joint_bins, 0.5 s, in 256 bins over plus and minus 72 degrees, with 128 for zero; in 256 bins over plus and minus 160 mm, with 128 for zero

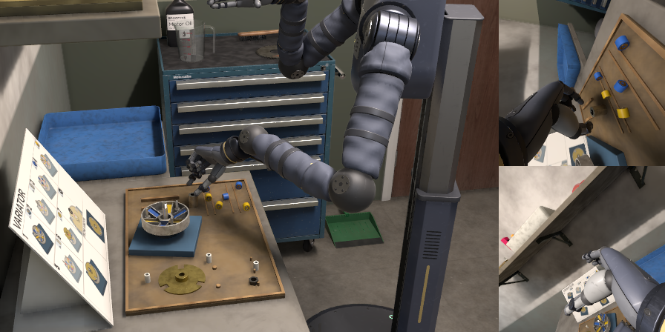R joints 41 13 -36 143 16 -72 106, 426 53 1418, 21 97 -11, 96 -19 19, 96, tips 15 -12 123, 21 106 124, 4 106 125, -13 107 122, -28 104 102. L joints 12 39 -42 112 5 -47 -17, 519 177 966, 59 34 -74, -50 87 0, 25, tips 15 -19 124, 15 -74 125, 6 -44 75, -10 -40 66, -21 -39 59. Torso joints 878. Camera 218 1548 1769, 10 -88 -47, -99 -11 0

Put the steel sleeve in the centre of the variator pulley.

128 128 128 128 128 128 128 255 128 128 128 128 128 128 128 128 128 128 128 128 128 128 128 126 126 128 123 125 133 128 67 128 128 128 128 128 128 128 128 128 128 128 128 128 128 128 128
